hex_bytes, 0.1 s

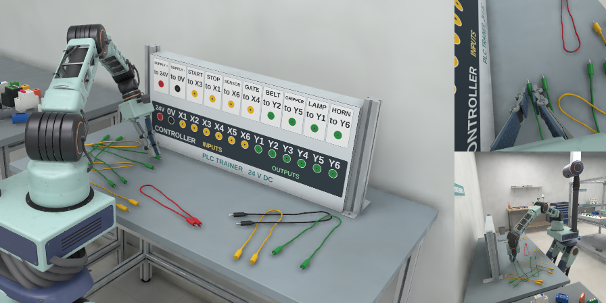R -202 753 1652, 40 87 -29, -58 -1 -82, 11. Base. Camera 796, 2 41 91, 100 -6 0

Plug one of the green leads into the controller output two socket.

8F78077FB855804769FFF800800800
